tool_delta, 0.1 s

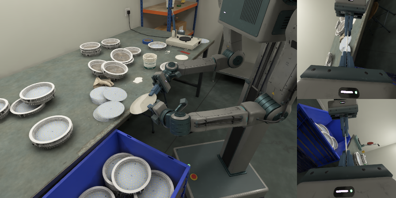R 14 518 740, -52 24 -82, -47 -88 4, 2. L 8 517 641, -49 30 82, 47 88 -4, 1. Camera 1412, 0 59 81, 100 1 0

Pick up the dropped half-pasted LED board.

R500500500500500500540 L500500500500500500499
